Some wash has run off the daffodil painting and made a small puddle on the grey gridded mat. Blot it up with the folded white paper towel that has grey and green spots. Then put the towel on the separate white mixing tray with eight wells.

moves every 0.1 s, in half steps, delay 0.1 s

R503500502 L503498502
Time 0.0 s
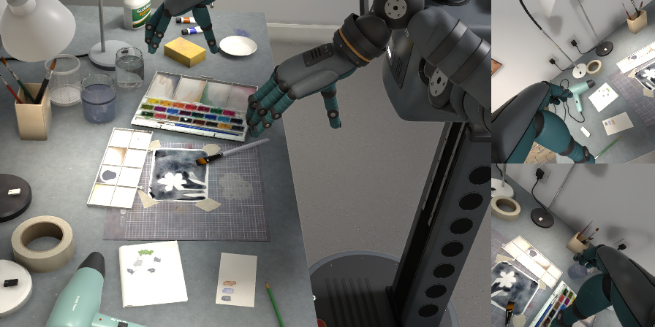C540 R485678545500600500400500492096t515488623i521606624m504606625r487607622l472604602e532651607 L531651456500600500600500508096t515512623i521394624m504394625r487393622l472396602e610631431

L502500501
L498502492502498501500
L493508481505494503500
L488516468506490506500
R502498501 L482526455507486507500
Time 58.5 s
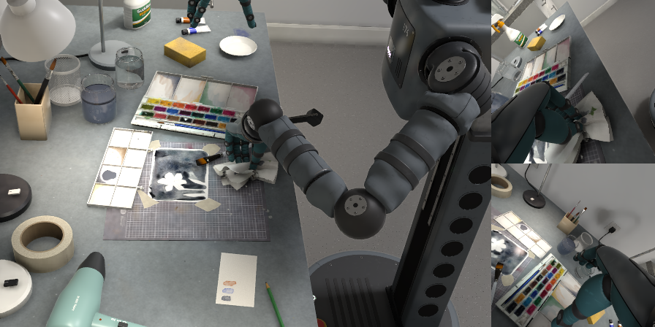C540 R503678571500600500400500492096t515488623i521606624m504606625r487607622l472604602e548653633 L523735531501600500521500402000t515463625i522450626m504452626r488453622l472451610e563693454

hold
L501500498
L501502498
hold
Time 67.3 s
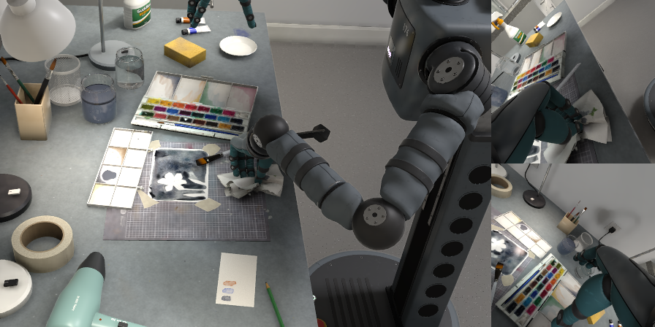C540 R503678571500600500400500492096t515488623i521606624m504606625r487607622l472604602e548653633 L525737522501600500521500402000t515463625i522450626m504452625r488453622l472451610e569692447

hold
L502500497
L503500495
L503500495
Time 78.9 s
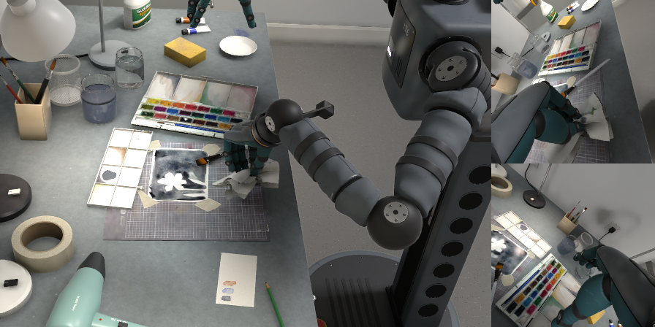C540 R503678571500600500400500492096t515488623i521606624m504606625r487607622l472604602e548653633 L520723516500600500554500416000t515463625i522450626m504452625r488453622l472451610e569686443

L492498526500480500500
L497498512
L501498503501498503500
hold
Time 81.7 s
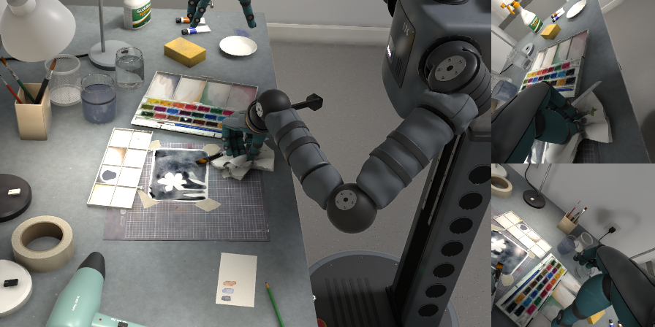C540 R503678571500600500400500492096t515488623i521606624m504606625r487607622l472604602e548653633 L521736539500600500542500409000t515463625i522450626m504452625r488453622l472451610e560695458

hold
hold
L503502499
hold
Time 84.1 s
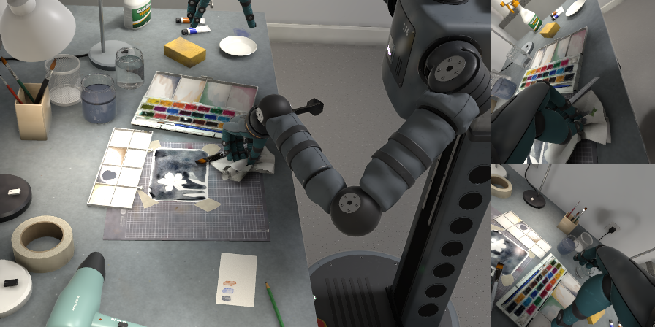C540 R503678571500600500400500492096t515488623i521606624m504606625r487607622l472604602e548653633 L521737537500600500542500409000t515463625i522450626m504452625r488453622l472451610e562695457

L502500494
L503500495
L504500493
hold
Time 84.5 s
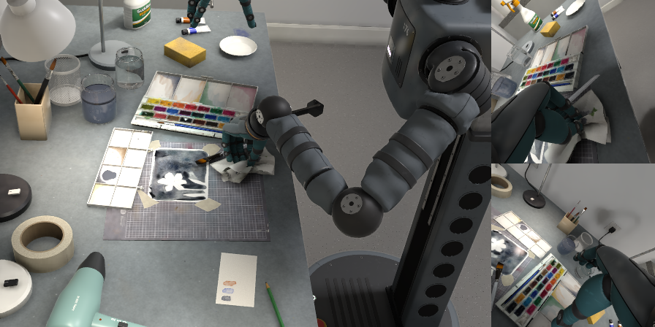C540 R503678571500600500400500492096t515488623i521606624m504606625r487607622l472604602e548653633 L521737536500600500542500409000t515463625i522450626m504452625r488453622l472451610e562695456

L503500495
L502500494
L502500494
L502500494
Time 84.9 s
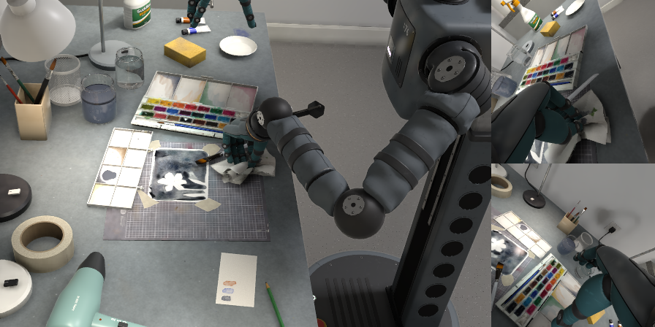C540 R503678571500600500400500492096t515488623i521606624m504606625r487607622l472604602e548653633 L521737535500600500542500409000t515463625i522450626m504452625r488453622l472451610e563695455

L503500492
hold
L503500495
L503500495
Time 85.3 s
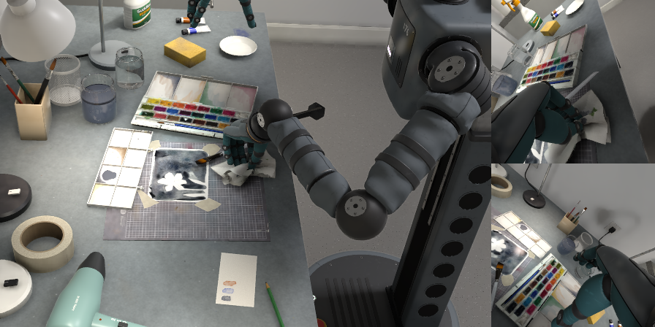C540 R503678571500600500400500492096t515488623i521606624m504606625r487607622l472604602e548653633 L521737533500600500542500409000t515463625i522450626m504452625r488453622l472451610e563694454

L502500494
L502500494
L502500494
L502500494
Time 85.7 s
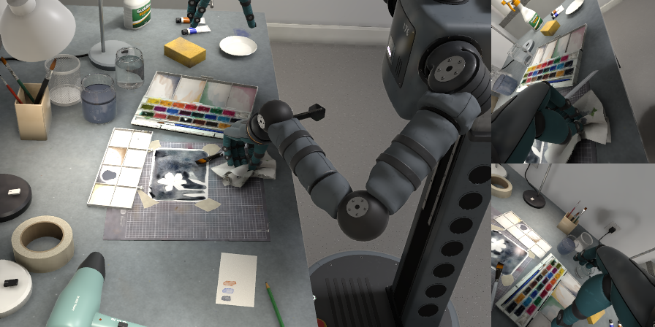C540 R503678571500600500400500492096t515488623i521606624m504606625r487607622l472604602e548653633 L522737532500600500542500409000t515463625i522450626m504452625r488453622l472451610e564694453

L504500493
L504500493
L503500495
L503500495
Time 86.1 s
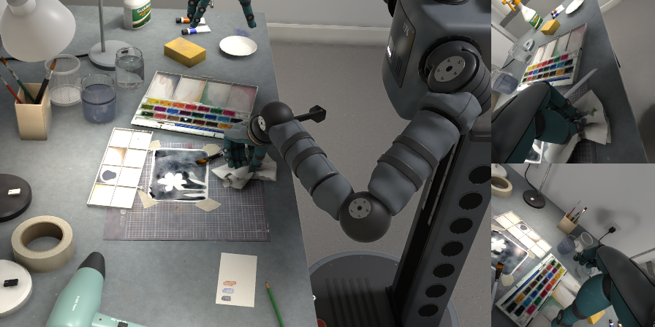C540 R503678571500600500400500492096t515488623i521606624m504606625r487607622l472604602e548653633 L522737531500600500542500409000t515463625i522450626m504452625r488453622l472451610e565694452

L503500495
L502500494
L502500494
L502500494
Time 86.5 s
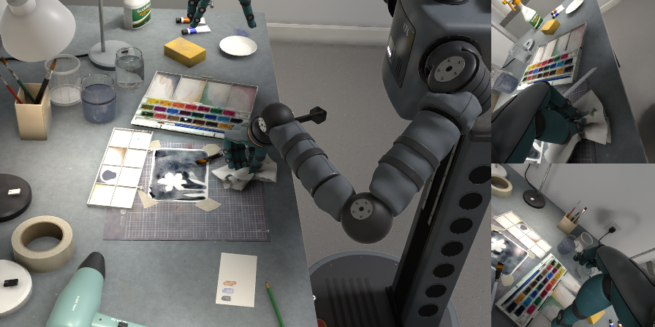C540 R503678571500600500400500492096t515488623i521606624m504606625r487607622l472604602e548653633 L522737530500600500542500409000t515463625i522450626m504452625r488453622l472451610e565694451

L503500495
L503500495
L503500495
L503500495
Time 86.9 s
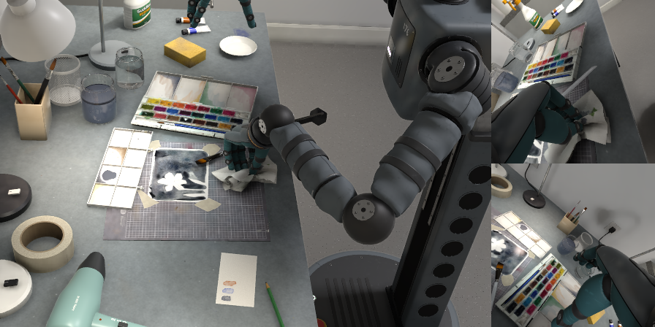C540 R503678571500600500400500492096t515488623i521606624m504606625r487607622l472604602e548653633 L522737529500600500542500409000t515463625i522450626m504452625r488453622l472451610e566693451

L503500495
L502500494
L502500494
L502500494
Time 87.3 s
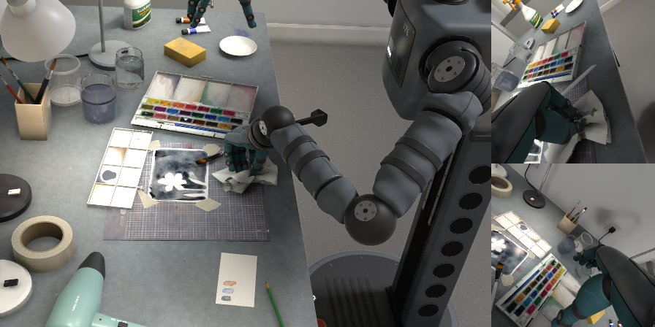C540 R503678571500600500400500492096t515488623i521606624m504606625r487607622l472604602e548653633 L522737528500600500542500409000t515463625i522450626m504452625r488453622l472451610e566693450

L503500495
L504500493
L503498495
L502486497e493488496
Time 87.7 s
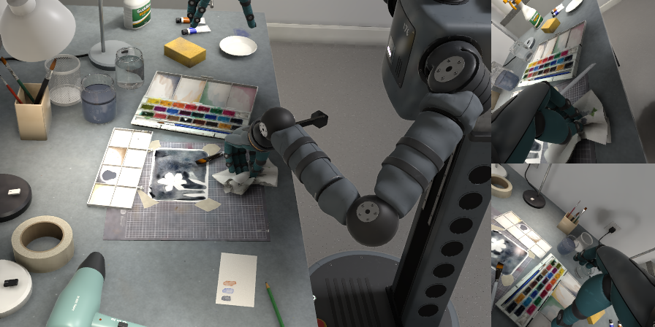C540 R503678571500600500400500492096t515488623i521606624m504606625r487607622l472604602e548653633 L522737527500600500542500409000t515463625i522450626m504452625r488453622l472451610e567693449

L501472498
L500456500500498500500
L498446499500492500500
L485444497500484500500
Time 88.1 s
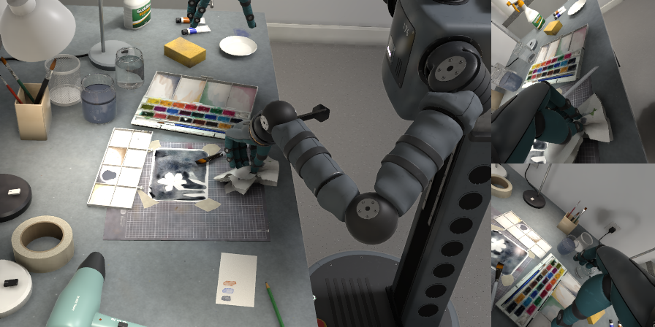C540 R503678571500600500400500492096t515488623i521606624m504606625r487607622l472604602e548653633 L522732526500600500543500410000t515463625i522450626m504452625r488453622l472451610e565690448

L470450495500478500500
L457464493500474500500
L449478490500470500500
L444486490500470500500
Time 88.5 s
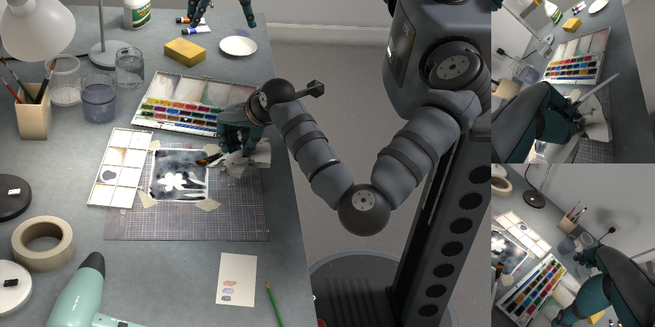C540 R503678571500600500400500492096t515488623i521606624m504606625r487607622l472604602e548653633 L516721525500600500556500417000t515463625i522450626m504452625r488453622l472451610e562686449

L447488489500470500500
L459490492499474502500
L473494494499480502500
L488498497500488500500
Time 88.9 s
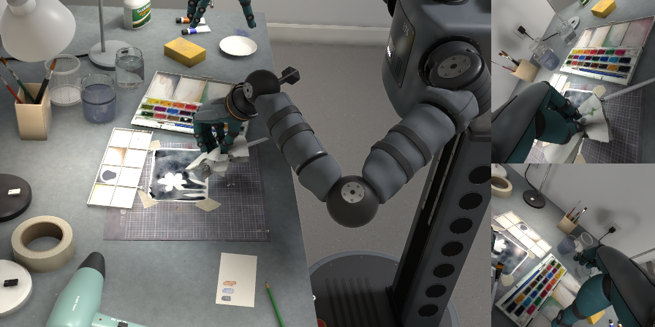C540 R503678571500600500400500492096t515488623i521606624m504606625r487607622l472604602e548653633 L505719523501600500573499431000t515463625i522450626m504452625r488453622l472451610e558686452

hold
L502498501501500503500
hold
L503500499
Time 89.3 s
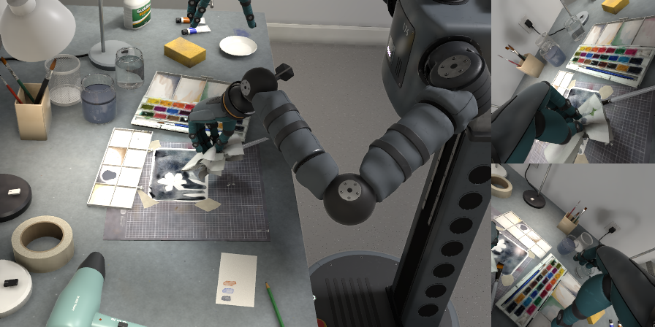C540 R503678571500600500400500492096t515488623i521606624m504606625r487607622l472604602e548653633 L503718523500600500576500435000t515463625i522450626m504452625r488453622l472451610e557686453

L498498499500498500500
L483490501501490498500
L463484505501482498500
L438482507503476499500
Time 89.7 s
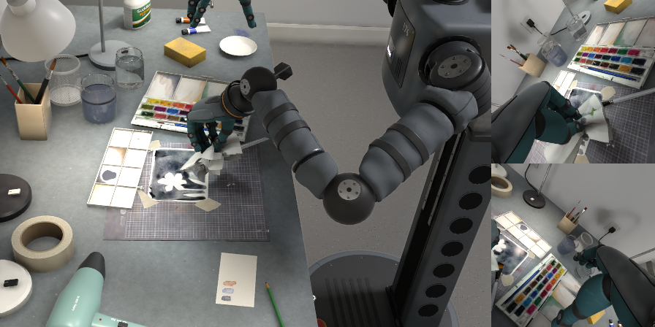C540 R503678571500600500400500492096t515488623i521606624m504606625r487607622l472604602e548653633 L501718523501600500578500438000t515463625i522450626m504452625r488453622l472451610e556685454

L417486510503470499500
L404490511503466499500
L399496512504464501500
L396500513504464501500
